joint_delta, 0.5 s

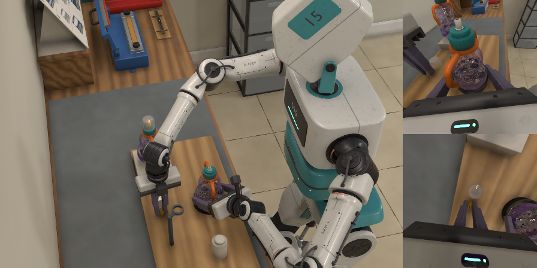R joints 95 -5 -123 52 -64 68 129, 554 4 32, 0 0 -100, -98 -18 0, 15. L joints 60 49 -96 124 -152 23 34, 394 -19 53, 34 -78 -53, -92 -40 0, 94. Torso joints 353. Camera 621 1199 1533, -12 -71 -70, -98 18 -1

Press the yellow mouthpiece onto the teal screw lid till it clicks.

R609553520649524521567485 L500500500500500500500486
